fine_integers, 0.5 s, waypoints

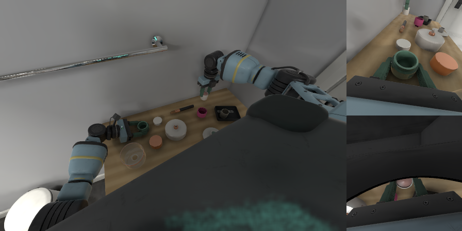R 530 -488 72, 0 0 -100, -6 -100 0, 40. L 529 -75 14, -7 -92 -39, -100 8 0, 61. Base. Head -30 52. Camera 136 -38 582, 53 -31 -79, -50 -86 0
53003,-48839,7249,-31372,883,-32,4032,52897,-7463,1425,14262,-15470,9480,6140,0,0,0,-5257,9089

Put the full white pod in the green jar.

52936,-29254,9604,-31408,-1710,-2,3743,52895,-7485,1430,14263,-15470,9479,5147,-10,3,-1,-5255,9089
